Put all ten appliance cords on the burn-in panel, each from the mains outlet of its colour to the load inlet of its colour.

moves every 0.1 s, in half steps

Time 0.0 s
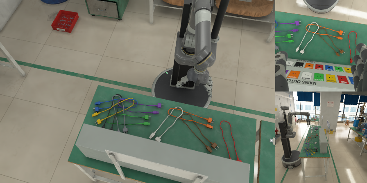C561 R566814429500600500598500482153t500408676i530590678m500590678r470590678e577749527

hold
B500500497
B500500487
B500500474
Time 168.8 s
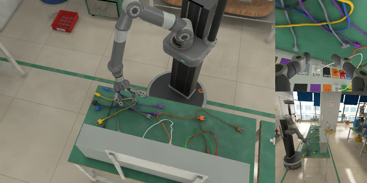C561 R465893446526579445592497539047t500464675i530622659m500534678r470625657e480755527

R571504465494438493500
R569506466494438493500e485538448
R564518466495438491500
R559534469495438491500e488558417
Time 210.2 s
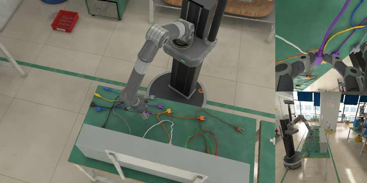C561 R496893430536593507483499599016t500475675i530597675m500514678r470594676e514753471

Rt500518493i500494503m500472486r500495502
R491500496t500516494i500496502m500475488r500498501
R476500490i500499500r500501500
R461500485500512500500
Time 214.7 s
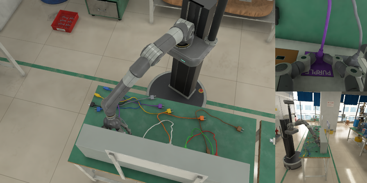C561 R443902389503593463599493491015t500476674i530598674m500514677r470594677e506779460

R498500488
R502500501i500497502
R503500503t500527489i500505498m500461477r500508496
R502500501t500511497i500518490m500487493r500519490
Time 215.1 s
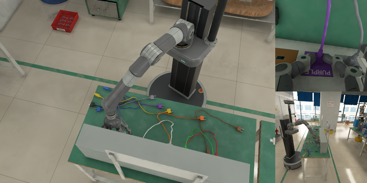C561 R443901390503592462599493491015t500476675i530599674m500514677r470596676e506777461

Rt500500501i500517490m500507500r500521487
Rt500499501i500518487m500510501r500516489
Ri500513490m500510501
R503498503t500497501m500509501r500507494
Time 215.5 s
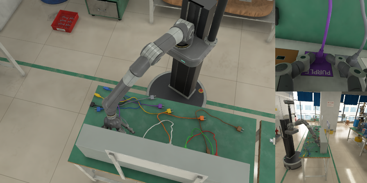C561 R443901390502592461599494490026t500474676i530621660m500523678r470615665e506777461

R507480518t500497500m500504500e500470515
R515462537500496500500m500501500r500504496
R528454557500476500500r500506495
R541460572500452500500t500496500m500503500
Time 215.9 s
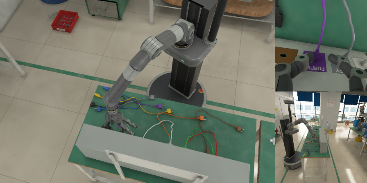C561 R447895397505592461600494498032t500471676i530625657m500527678r470615665e506767466

R549476579500440500500t500492500m500507500
R555490580502438501500t500493500m500507500r500505496
R560500580502436501500r500505496
R562502579500436500500r500505496
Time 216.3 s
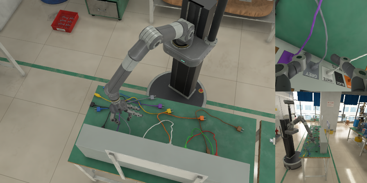C561 R459891415520592467590496543046t500464676i530625657m500533678r470620661e505758475

R563504581500436500500r500504496
R562502580501436498500
R562502579503436499500e502480520
R562504579502438501500
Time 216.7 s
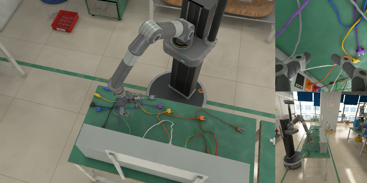C561 R473892433532593480560497580047t500464676i530625657m500534678r470624657e505752480

R564504579500438500500
R564504579500436500500
R562502579500436500500
R563504577501436498500
